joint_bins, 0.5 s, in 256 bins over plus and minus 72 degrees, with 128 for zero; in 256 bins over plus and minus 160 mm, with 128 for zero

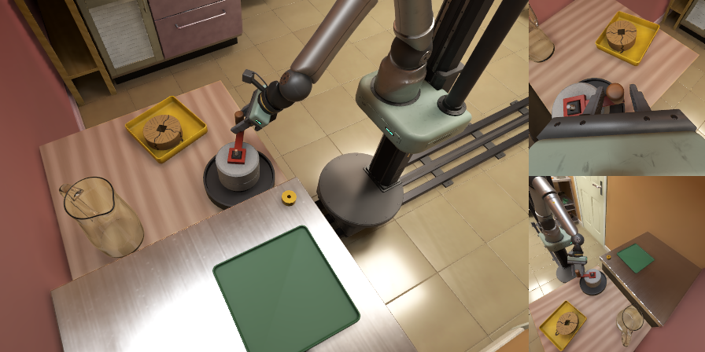R joints -8 21 0 114 -68 32 -76, 604 -34 169, 51 -43 -74, -65 -76 -1, 46. Torso joints 525. Base. Camera 858 595 944, -25 -48 -84, -88 48 0

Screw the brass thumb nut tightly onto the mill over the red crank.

127 119 138 126 152 141 109 114 128 128 128 128
